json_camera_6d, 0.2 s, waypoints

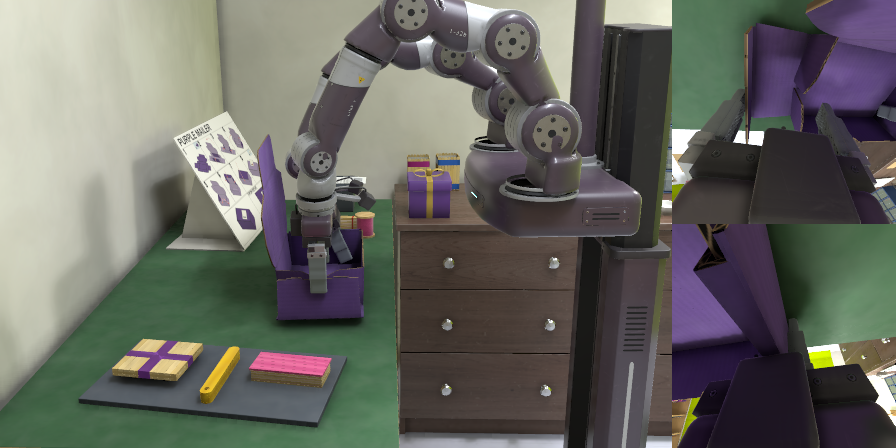R 18 66 1630, 41 87 26, 1 -29 96, 14. L -29 84 1350, 3 89 46, 3 -46 89, 94. Base. Camera 561, -2 -96 -29
{"right": {"position": [0.018, 0.066, 1.630], "rotation": [-0.911, 0.393, 0.128, 0.010, -0.289, 0.957], "gripper": 0.014}, "left": {"position": [-0.029, 0.084, 1.350], "rotation": [-0.999, 0.017, 0.040, 0.027, -0.459, 0.888], "gripper": 0.094}, "base": [0.000, 0.000, 0.000]}

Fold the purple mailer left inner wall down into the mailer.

{"right": {"position": [0.019, 0.066, 1.629], "rotation": [-0.905, 0.405, 0.127, 0.006, -0.287, 0.958], "gripper": 0.010}, "left": {"position": [-0.029, 0.081, 1.362], "rotation": [-0.999, 0.016, 0.040, 0.027, -0.481, 0.876], "gripper": 0.094}, "base": [0.000, 0.000, 0.001]}
